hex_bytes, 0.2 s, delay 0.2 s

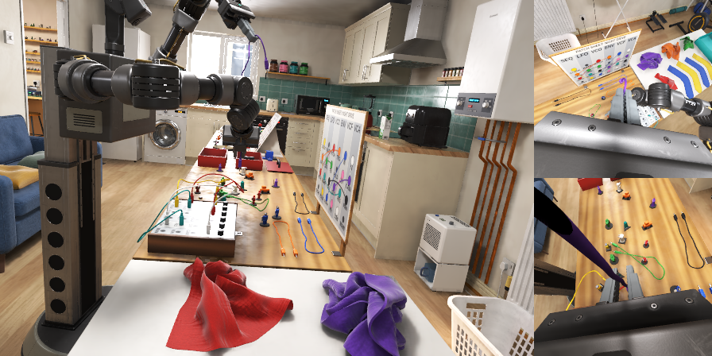R -72 211 1188, -6 69 72, 100 0 7, 14. L -60 -151 1161, 58 71 -41, -58 0 -82, 2. Base. Camera 1215, 2 23 97, 100 -10 0

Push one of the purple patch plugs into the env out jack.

7CD80B8347FB6E27F8DF7800800800800800800FFF800800800
